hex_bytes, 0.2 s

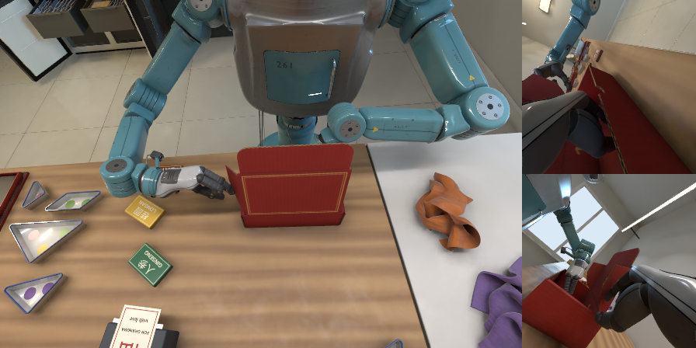R -120 524 284, 72 69 -9, 68 -72 -11, 14, tips 15 26 124, 15 67 125, 6 43 74. L 48 617 329, 2 93 -36, 100 0 7, 7, tips 14 -31 123, 15 -64 124, 6 -43 72. Base. Camera 633, -6 84 53, 100 7 0

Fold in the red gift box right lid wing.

8418D385E88E6EB767DA68008008008067F1800800800800800800800800800800DF3800800800800800800800800800800800800
